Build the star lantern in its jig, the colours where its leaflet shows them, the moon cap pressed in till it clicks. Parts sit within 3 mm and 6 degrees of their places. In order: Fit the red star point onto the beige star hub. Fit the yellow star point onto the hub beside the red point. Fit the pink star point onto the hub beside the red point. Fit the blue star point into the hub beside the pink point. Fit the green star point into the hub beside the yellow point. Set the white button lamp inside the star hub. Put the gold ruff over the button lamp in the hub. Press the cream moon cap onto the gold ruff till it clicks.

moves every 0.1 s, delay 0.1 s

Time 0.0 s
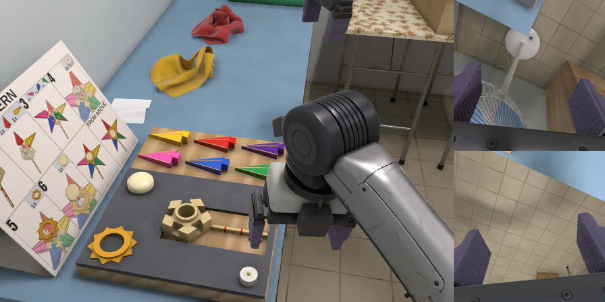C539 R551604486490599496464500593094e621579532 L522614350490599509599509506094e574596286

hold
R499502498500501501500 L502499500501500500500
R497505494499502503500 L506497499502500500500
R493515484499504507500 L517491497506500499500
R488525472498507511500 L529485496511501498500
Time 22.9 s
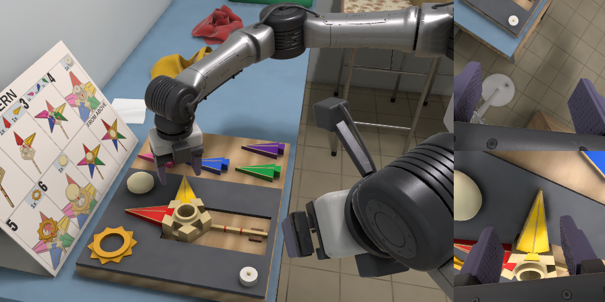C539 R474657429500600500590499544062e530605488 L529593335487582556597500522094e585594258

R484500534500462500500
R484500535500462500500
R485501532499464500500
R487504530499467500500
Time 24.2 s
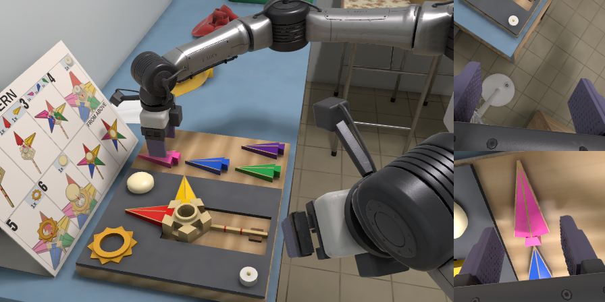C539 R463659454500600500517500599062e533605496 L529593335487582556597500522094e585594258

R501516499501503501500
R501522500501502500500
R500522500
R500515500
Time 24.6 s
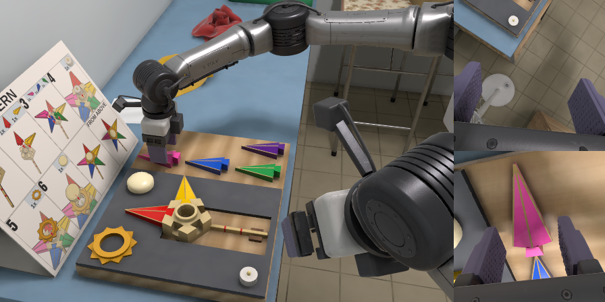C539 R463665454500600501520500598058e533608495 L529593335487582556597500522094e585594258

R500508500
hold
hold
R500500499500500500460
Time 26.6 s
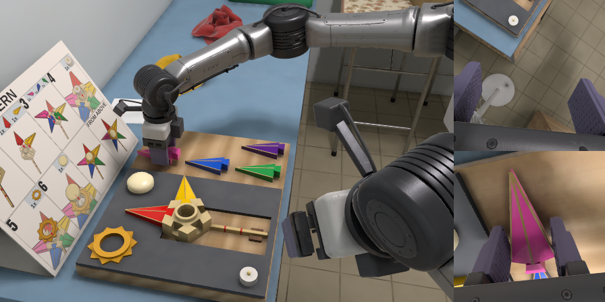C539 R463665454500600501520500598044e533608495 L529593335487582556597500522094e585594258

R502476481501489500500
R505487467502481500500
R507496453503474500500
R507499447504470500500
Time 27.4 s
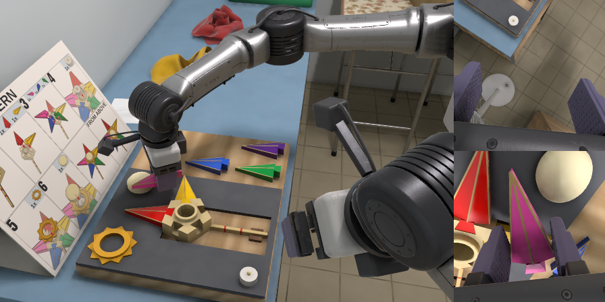C539 R468656421496600507456492589044e528603477 L529593335487582556597500522094e585594258

R507500443503468502500
R506500445503469503500
R505500455502474503500
R504502466501481502500
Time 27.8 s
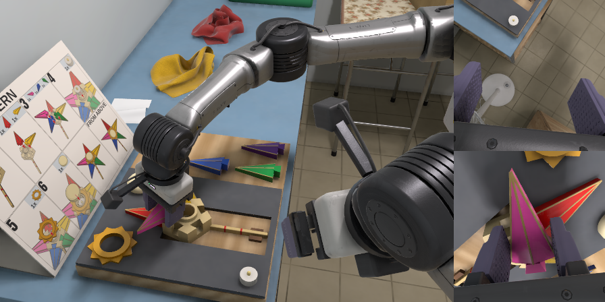C539 R470657398489599509422486561044e527602459 L529593335487582556597500522094e585594258

R502506482500489501500
R501511492
R500510499
R500507500
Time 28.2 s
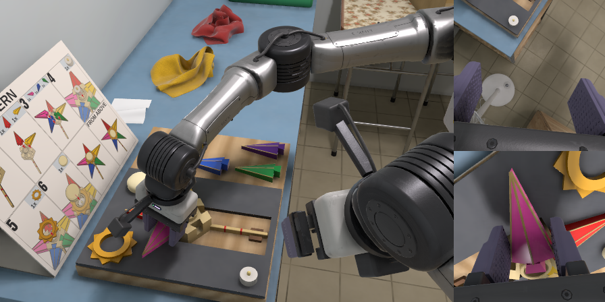C539 R471660391487599507414485550044e527604451 L529593335487582556597500522094e585594258

hold
hold
hold
R500501500
R501502500
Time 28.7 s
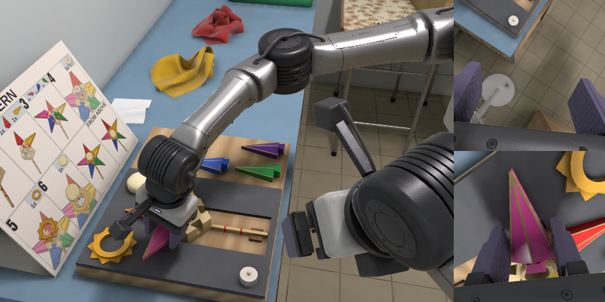C539 R471661391487599507415485550044e527604451 L529593335487582556597500522094e585594258

R501504500500499500500
R500505500
R500504501
R502502500
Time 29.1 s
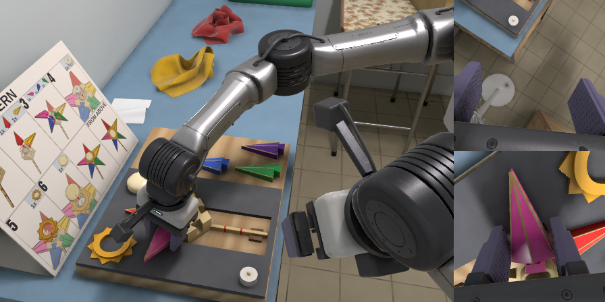C539 R471662391487599507414485549044e527605451 L529593335487582556597500522094e585594258

hold
R502501500499500499500
R501502500498500497500
R501503500498500496500
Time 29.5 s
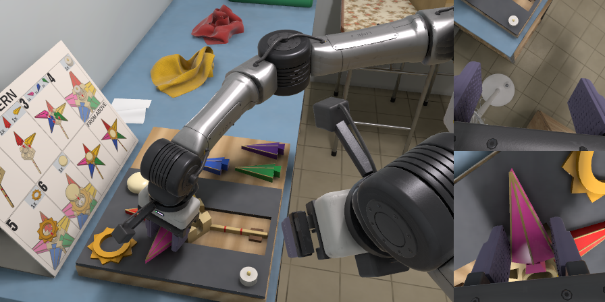C539 R472663391488599506414486549044e527605452 L529593335487582556597500522094e585594258

R500504500497500495500
R500505500497500494500
R500506500497500494500
R500506500498500496500
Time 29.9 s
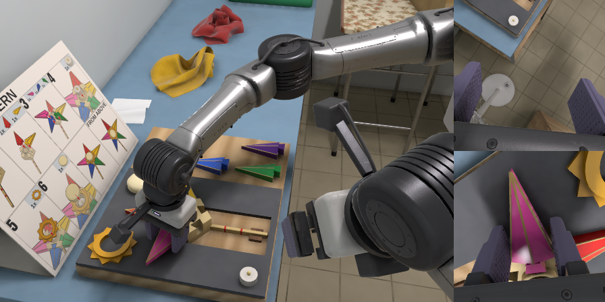C539 R472665391496600502413495550044e528607451 L529593335487582556597500522094e585594258

R499505500498500497500
R499505500
R500504500
hold
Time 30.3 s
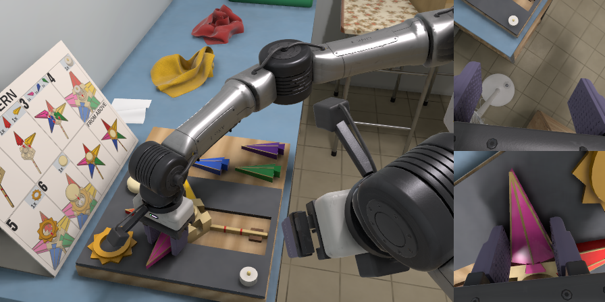C539 R472667391499600500413499550044e528609449 L529593335487582556597500522094e585594258

hold
hold
R500500500500500500511
hold
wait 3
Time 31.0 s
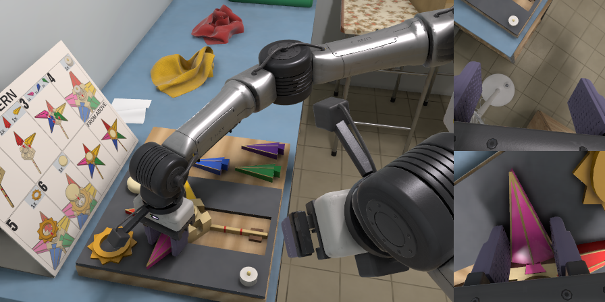C539 R472667391499600500413499550046e528609449 L529593335487582556597500522094e585594258

hold
R500496500
R500488500
R500480502500501500507
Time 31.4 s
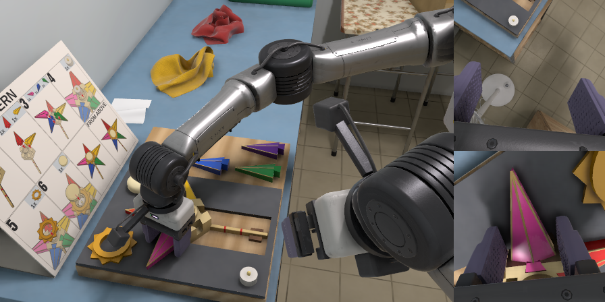C539 R472666391499600500413499550055e528609450 L529593335487582556597500522094e585594258

R501475505500503500500
R504478514500509500500
R510488528500518500500
R514497543500527500500
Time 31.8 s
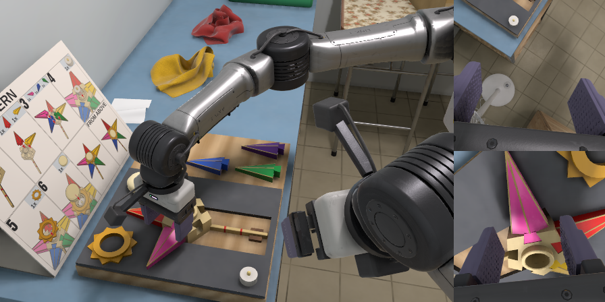C539 R474657397499600500421499561062e527604459 L529593335487582556597500522094e585594258

R518500553500533500500
R519500557500536499500
R520500558500536499500
R520501558500536499500
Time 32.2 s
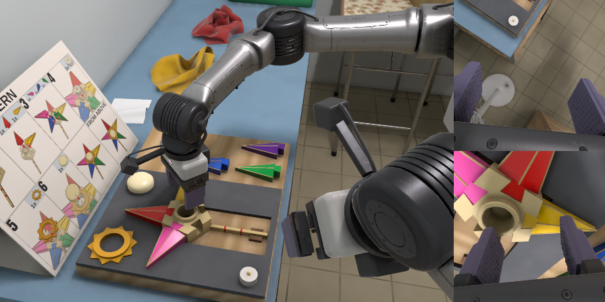C539 R480657416499600501452499588062e528604479 L529593335487582556597500522094e585594258

R520501558500537499500
R519502556499536499500
R517504551499532500500
R513506539500525500500e519498535
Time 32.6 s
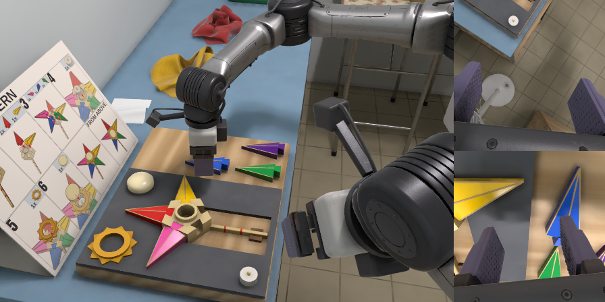C539 R488657439499600500501500600062e536604502 L529593335487582556597500522094e585594258

R508506524500516499500e511498519
R504503511500508499500e505500508
hold
hold
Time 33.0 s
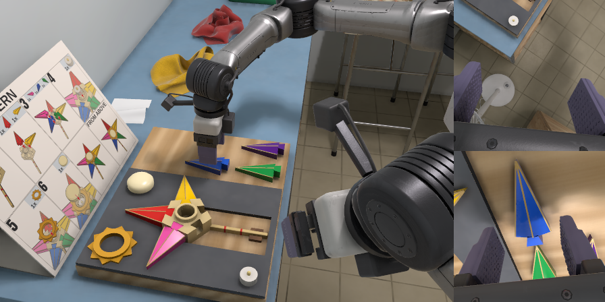C539 R491659448500600500522500598062e541604513 L529593335487582556597500522094e585594257

hold
R500506500500498500497
R500513499
R500521499
R500524499500499500500
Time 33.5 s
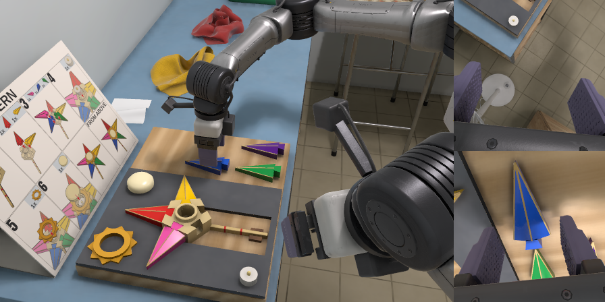C539 R491662448500600500520500598060e541606512 L529593335487582556597500522094e585594257

R500519501
R500510501
hold
R500502500
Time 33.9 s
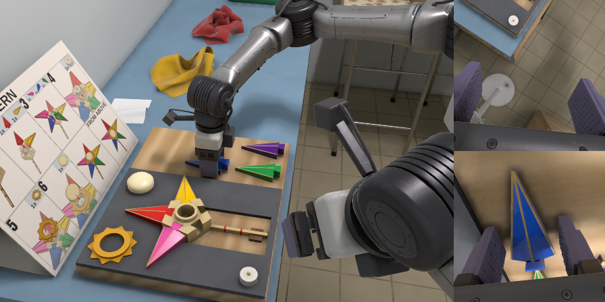C539 R491669448500600500519500598059e541609512 L529593335487582556597500522094e585594257

hold
R500500500500500500460
R500499500500500500460
R500499500500500500460
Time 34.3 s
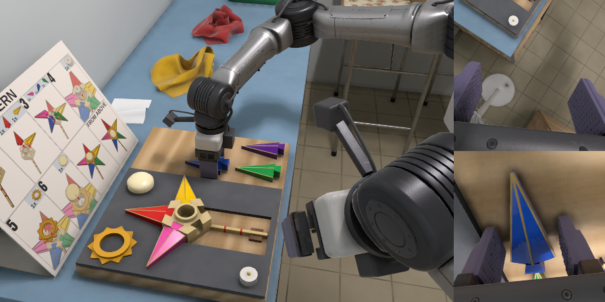C539 R491669448500600500519500598059e541610512 L529593335487582556597500522094e585594257

hold
hold
R500500500500500500460
R500500500500500500490
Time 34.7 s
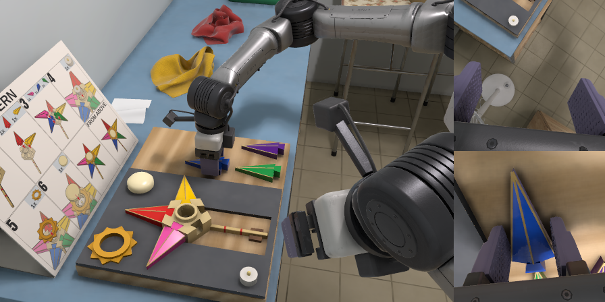C539 R491669448500600500519500598043e541609512 L529593335487582556597500522094e585594257

R500500500500500500490
R500500500500500500490
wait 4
R500493500
R500484500
R499473499500498500500
R500469497501495500500
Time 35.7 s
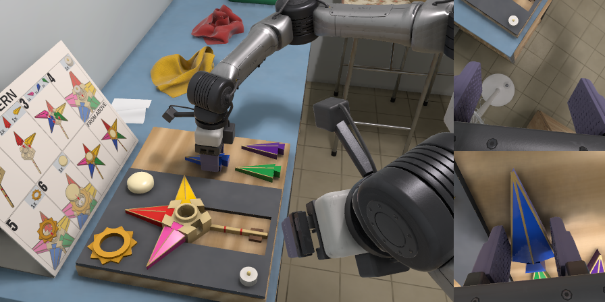C539 R492665448500600500519500598043e541608512 L529593335487582556597500522094e585594257

R500476490501487500500
R500487482501478500500
R500496476502470500500
R500499473502465500500
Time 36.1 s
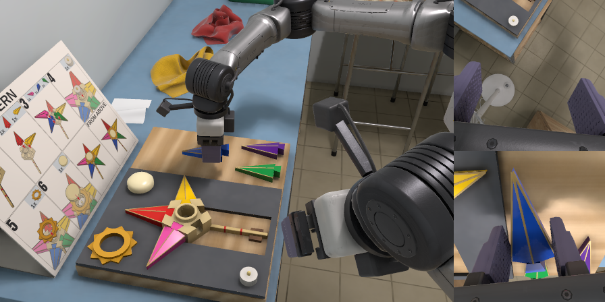C539 R491656443500600501496499600043e539604510 L529593335487582556597500522094e585594258

R499500472502463500500
R499500472502463501500
R499500472502463501500
R500500471501462501500
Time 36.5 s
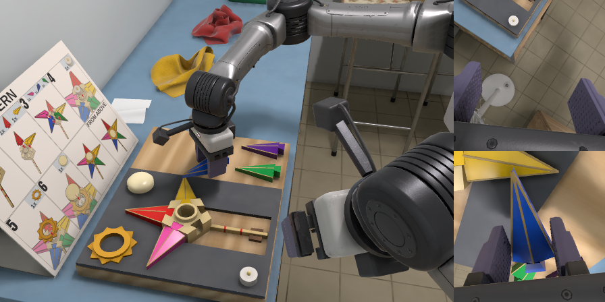C539 R491657430497600504441495580043e534603499 L529593335487582556597500522094e585594258

R499500471501463502500e491495478
R499500471501463502500
R499500471501462502500
R499500471501462502500
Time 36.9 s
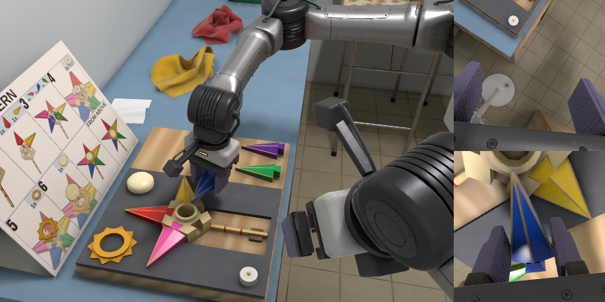C539 R491657418493600503408492539043e530601490 L529593335487582556597500522094e585594258

R499500471500463502500
R499500471500463502500
R500500471500462502500
R500500471500462502500
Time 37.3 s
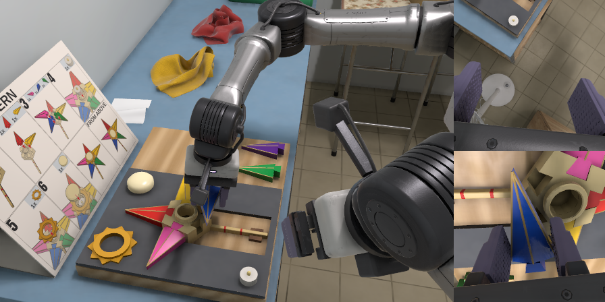C539 R491657406489599499402489486043e528601481 L529593335487582556597500522094e585594258

R500500471499463502500
R500500472499465502500
R500500476499471502500
R500501483499478501500
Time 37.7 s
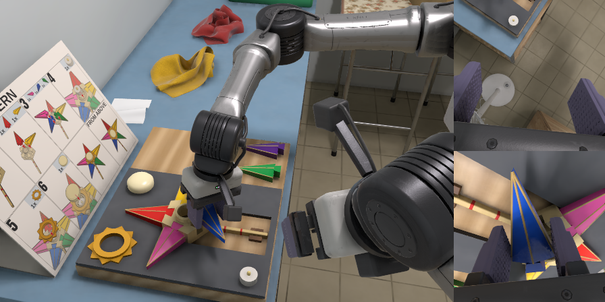C539 R491657396489599493418487445043e527601475 L529593335487582556597500522094e585594257

R500506490499487500500
R500510497
R500510499500499500500
R500506500
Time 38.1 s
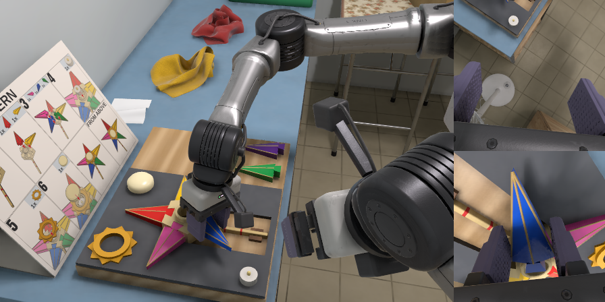C539 R491660393490599491427486433043e527603471 L529593335487582556597500522094e585594257

R500503500
hold
hold
hold
R500501500
